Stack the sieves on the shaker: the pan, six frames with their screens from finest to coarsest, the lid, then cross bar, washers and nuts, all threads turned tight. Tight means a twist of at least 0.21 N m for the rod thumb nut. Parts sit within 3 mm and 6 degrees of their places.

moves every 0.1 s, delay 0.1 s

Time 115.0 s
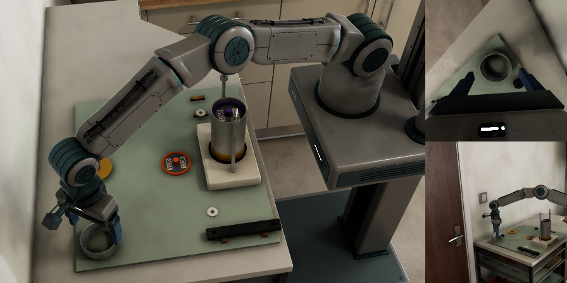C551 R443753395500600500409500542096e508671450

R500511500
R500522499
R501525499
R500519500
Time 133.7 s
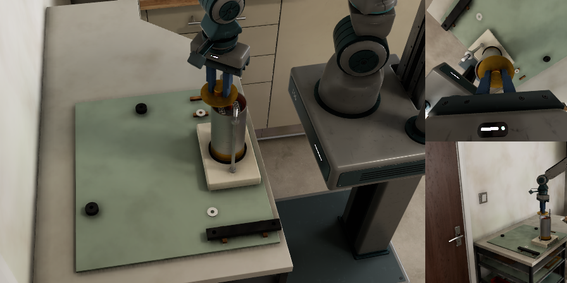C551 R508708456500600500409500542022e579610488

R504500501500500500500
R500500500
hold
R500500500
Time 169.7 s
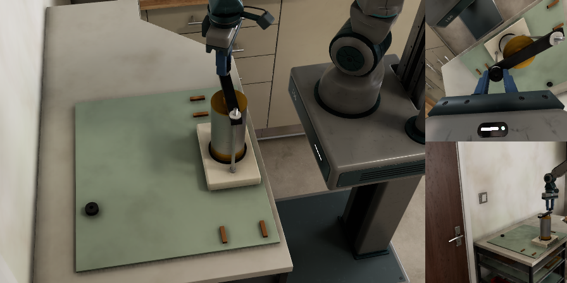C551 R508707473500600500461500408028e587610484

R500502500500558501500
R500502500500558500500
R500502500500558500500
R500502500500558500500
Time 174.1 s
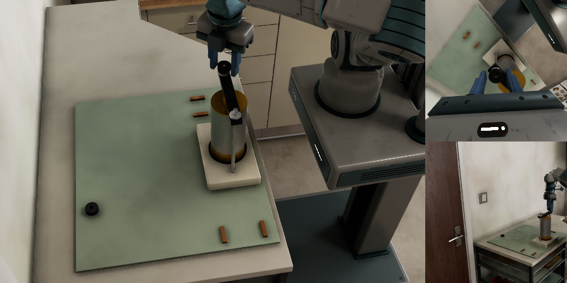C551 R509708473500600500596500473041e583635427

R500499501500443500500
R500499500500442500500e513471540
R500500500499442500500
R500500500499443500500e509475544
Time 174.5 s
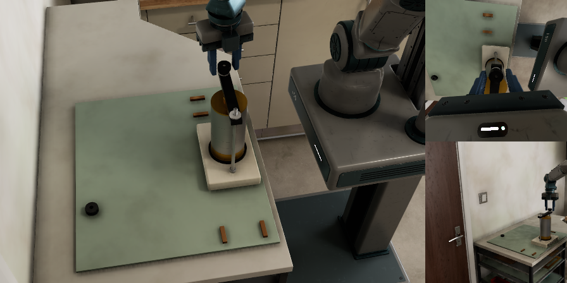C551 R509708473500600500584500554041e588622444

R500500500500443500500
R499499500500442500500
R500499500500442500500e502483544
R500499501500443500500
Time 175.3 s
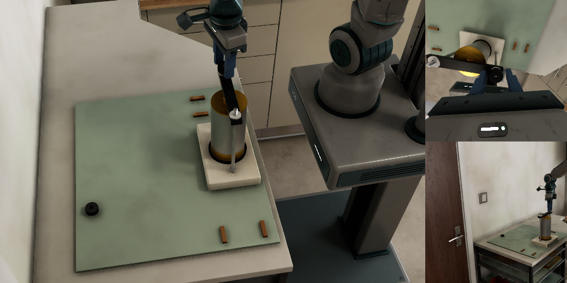C551 R508707473500600500447500585041e588611474

R500500500500442499500
R500500500500443499500
R500500500500443500500e500500506
R500500500500442500500
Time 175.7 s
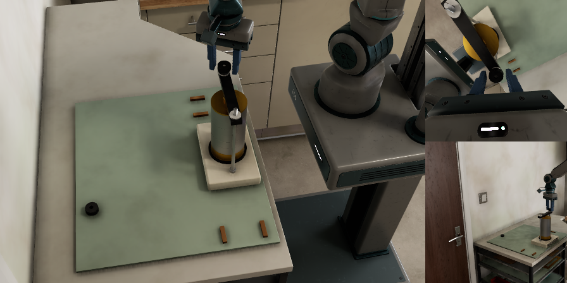C551 R508708473500600500400500507041e587610481

R500499499500442500500
R500500500499442500500
R500500501499443500500
R501500500500443500500
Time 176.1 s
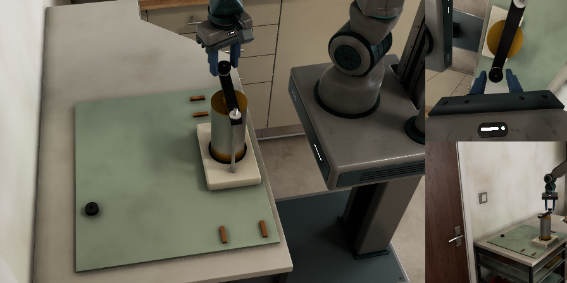C551 R509708473500600500428500430041e587610484

R500500500500446500500e500500501
R500500500500465500500
hold
R500499500500498500500
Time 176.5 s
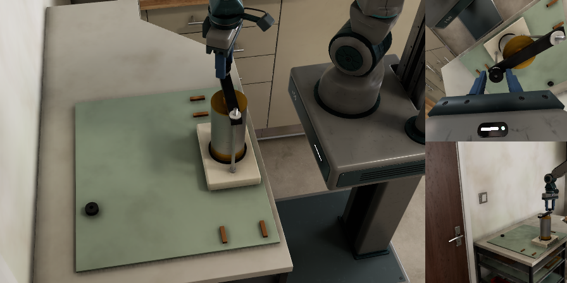C551 R509708473500600500472500404041e587610484

R500500501500500500460
hold
hold
hold
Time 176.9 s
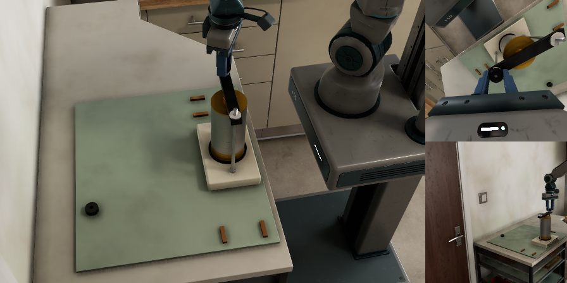C551 R509707473500600500472500404028e587610484

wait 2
R500500500500523500500
R500500500500547500500
R500500500500557500500
R500500500500557500500
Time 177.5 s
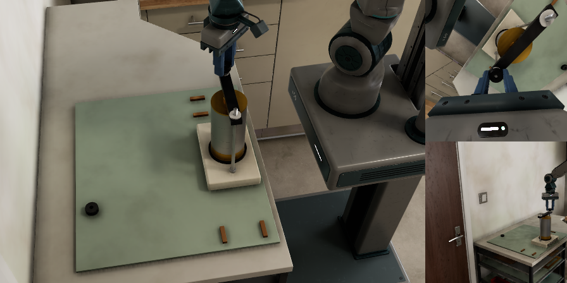C551 R509708473500600500427500431028e587610483

R500500500500558500500e501501493
R500500500501558500500
R500500500501558500500
R500500500500558500500e501501492
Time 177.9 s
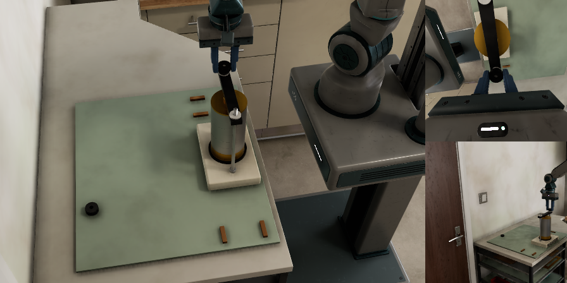C551 R509708473500600500400500508028e588610481

R500500500500558500500
R500500500500558500500e501502488
R500501500500558500500
R500501500501558500500e501503482
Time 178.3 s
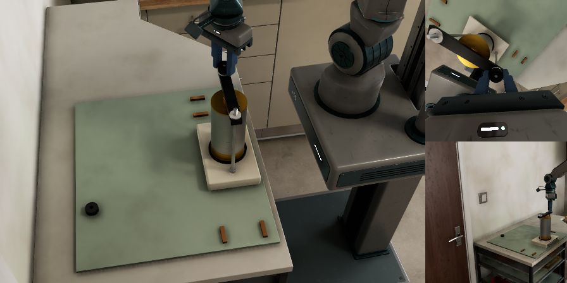C551 R509707473500600500439500580028e588611476

R500501500500557500500
R500501500500558500500e501507471
R500501500501558500500
R500501500501558500500e500513458
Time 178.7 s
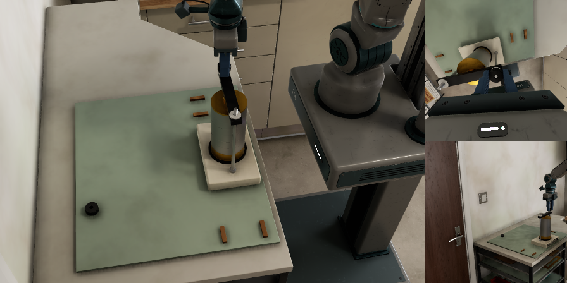C551 R509707473500600500508500600028e589612469

R500501500501557500500
R500501500501558500500e496521451
R500501500501558500500
R500502500501558500500e491528451
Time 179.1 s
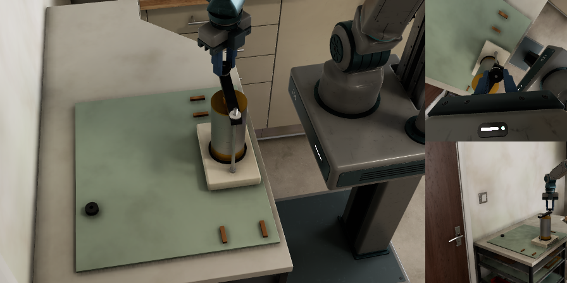C551 R509707473500600500580500560028e589619451

R500502500501557500500
R500502500501557500500e486533456
R500502500501558499500
R500502500501558499500e482537462
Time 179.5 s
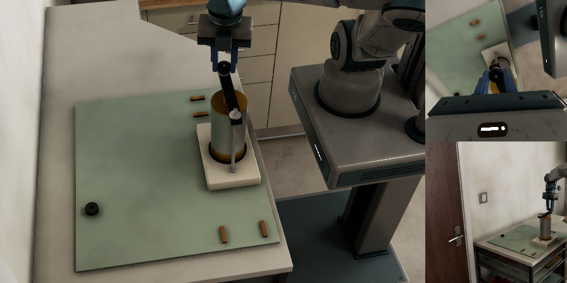C551 R509707473500600500596500471028e583634428

R500502500501558499500
R500502500501558500500e479540469
R500502501500557500500
R499502501500553500513e478536478
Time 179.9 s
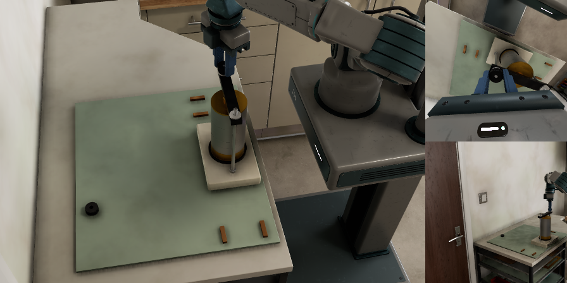C551 R509707473500600500543500410028e576649415

R499502501501535500500
hold
hold
R501499500
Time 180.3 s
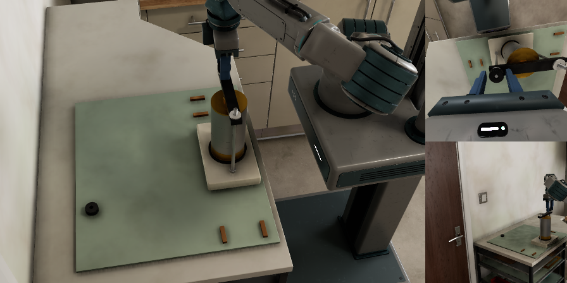C551 R508708473500600500513500401041e572656412

hold
hold
hold
R500500500499477500500
R500500500499454500500
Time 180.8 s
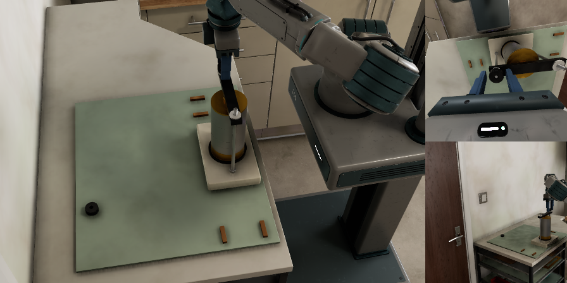C551 R509708473500600500514500401041e572656412

R501500501500443500500e520464523
R501499501500442500500
R500500499500442500500
R500499500500442500500e517466533
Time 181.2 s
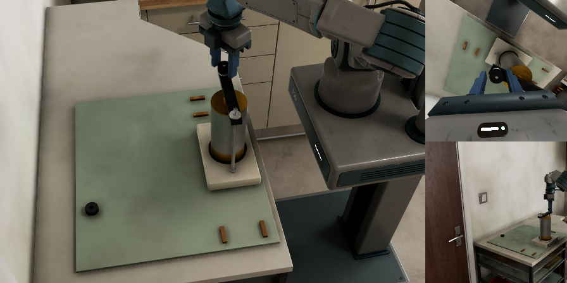C551 R509708473500600500577500436041e580642421

R500500500500442500500
R500500500500443500500
R500500500500443500500e512471542
R500499501500443500500
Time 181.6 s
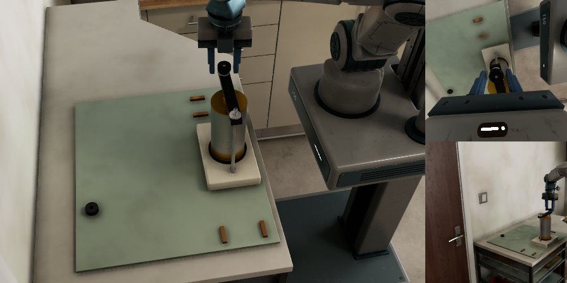C551 R509708473500600500597500524041e587624441

R500499500500442500500e507476545
R500499500499442500500
R500499500500443500500e502482545
R500500500500443500500
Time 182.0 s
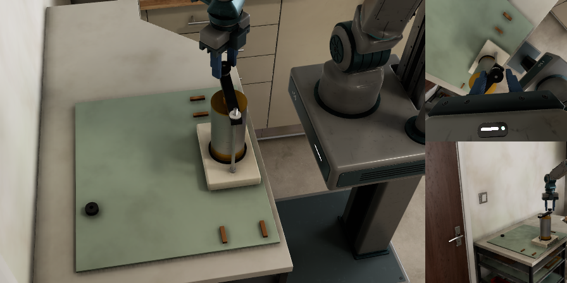C551 R509708473500600500555500583041e589616456

R500500500500443500500e499489537
R500500501500443499500
R500500501500443500500e498495524
R500500500500442500500
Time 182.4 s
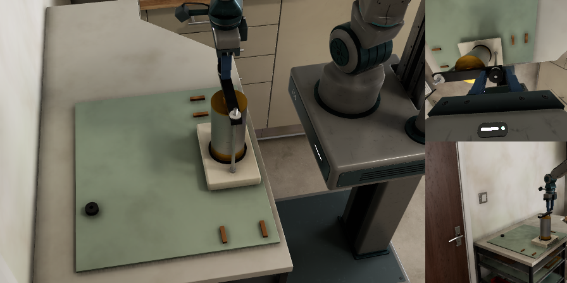C551 R509708473500600500476500597041e588611472

R501499499500442500500
R500499500500442500500e499499511
R500500501500443500500
R500500500500443500500
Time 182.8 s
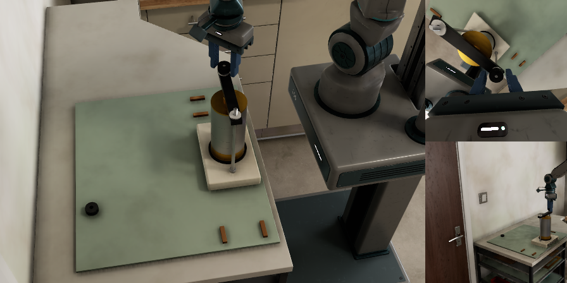C551 R509708473500600500411500546041e588610479

R500500500500442500500
R500500500500442500500
R500500500500443500500e499499503
R500500500500443500500
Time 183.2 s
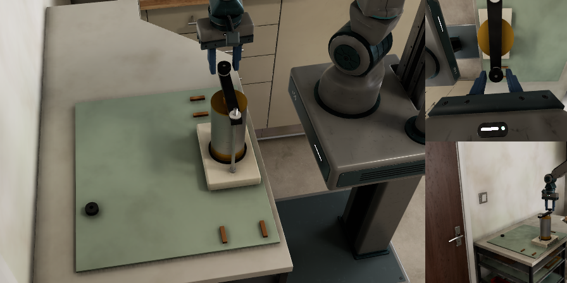C551 R509708473500600500406500465041e587610483

R500500500500442500500
R500500500500446500500
R500500500500466500500
R500500500500487500500
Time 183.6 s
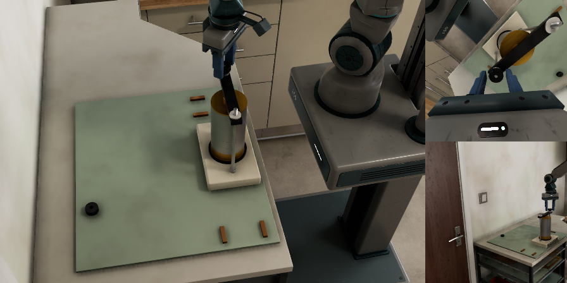C551 R508708473500600500467500406041e587609485

hold
R500500500500500500460
hold
hold
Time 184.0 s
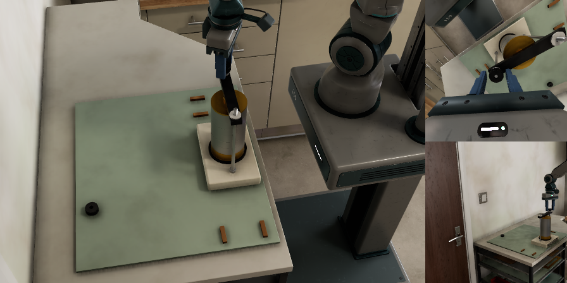C551 R508708473500600500472500404029e587609485

hold
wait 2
R501500500500523500500
R501500500500547500500e501501494
R500500500500557500500
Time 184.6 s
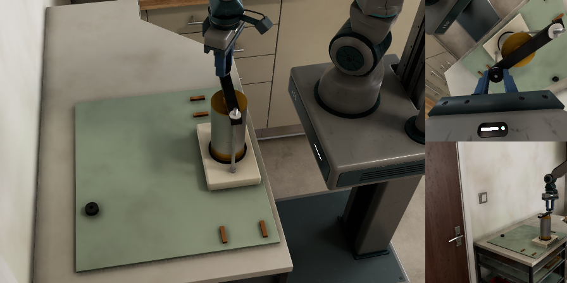C551 R508708473500600500452500412028e587609485

R500500500500558500500
R500500500500558500500
R500500500500558500500e502501493
R500500500500557500500
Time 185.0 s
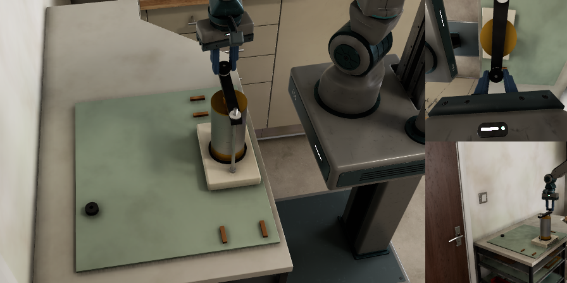C551 R509708473500600500401500487028e587610482

R500500500501558500500
R500500500500558500500
R500500500500558500500e501502488
R500500500500558500500
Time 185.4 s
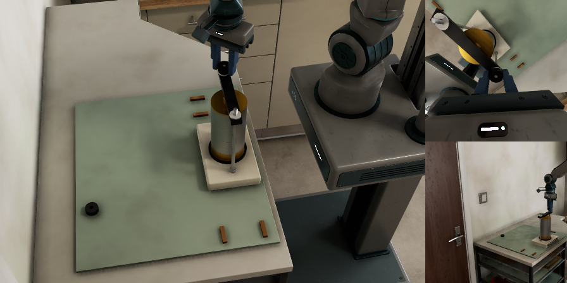C551 R509708473500600500424500565028e588610478

R500500500501558500500
R500500500501557500500e502504479
R500500500501557500500
R500501500501558500500e501509466
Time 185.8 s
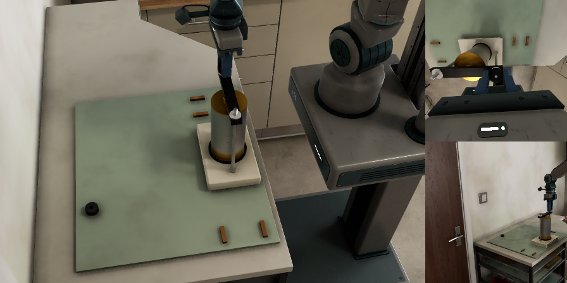C551 R509708473500600500487500599028e588611473

R500501500501558500500
R500501500501558500500e499515455
R500501501501557500500
R500501501501557500500e494523450
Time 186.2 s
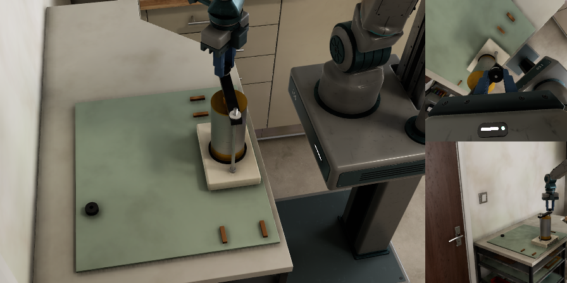C551 R509708473500600499573501569028e589618453

R500501501501558499500
R500501501501558499500
R500501501501558499500e487533455
R500502501501558499500
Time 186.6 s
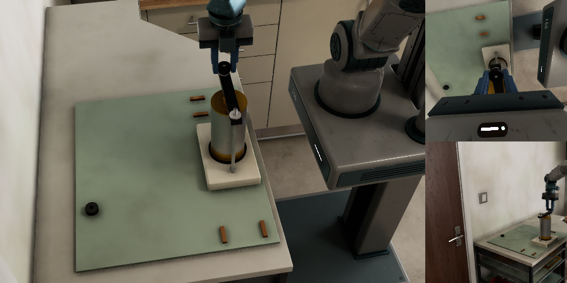C551 R509708473499600499600501492028e585629434

R500502501501558499500
R500502501501557499500e481537465
R500502501501557499500
R500502501501558499500
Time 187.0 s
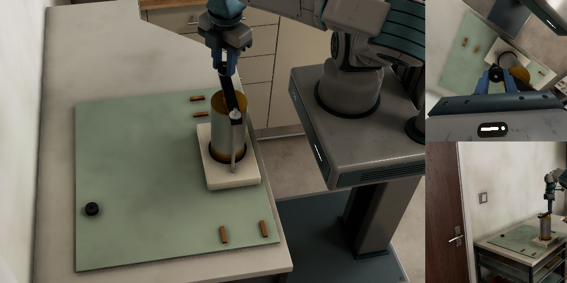C551 R509708473500600500561500421028e578644419

R500502501501554500513e479536476
R500502501501534500500
R500501500500513500500
hold
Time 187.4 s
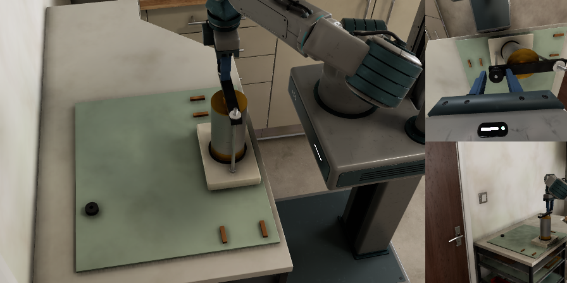C551 R508708473500600500514500401041e573654413

R501499501500500500500
hold
hold
R500500500500476500500
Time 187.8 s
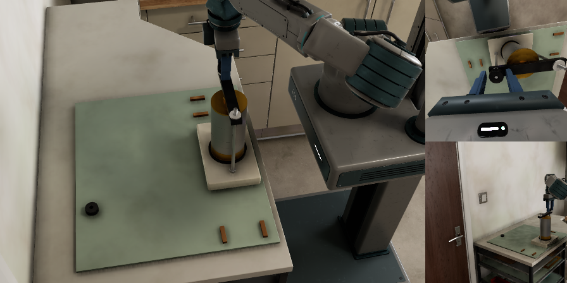C551 R509708473500600500513500401041e573654413

R500500500500453500500e517471518
R501499500500443500500
R500499501500443500500e519465528
R500500500500442500500
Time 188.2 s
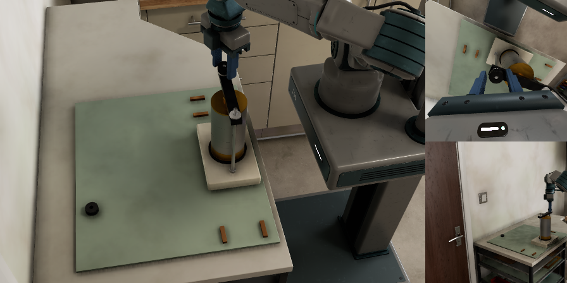C551 R509708473500600500570500428041e579644419

R500500500500442500500e516466534
R500499500499442500500
R500499500500443500500e512469540
R500500500500443500500
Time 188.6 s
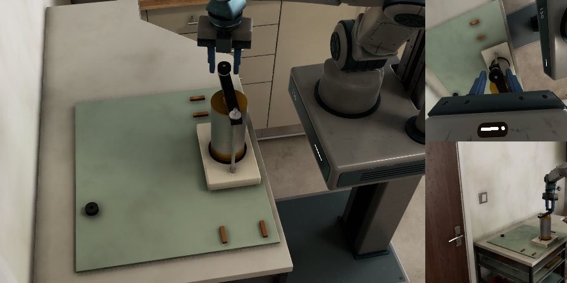C551 R509708473500600500599500514041e586626438

R500500500500442500500e509475544
R500499500500442500500
R500499501500443500500
R500499500500443500500e501482545
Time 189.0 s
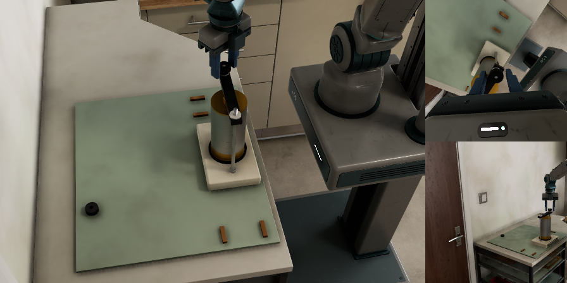C551 R509708473500600500564500577041e589618453

R500500500500443499500
R500500500500443499500e498490535
R500500501500443500500
R500500500500442500500
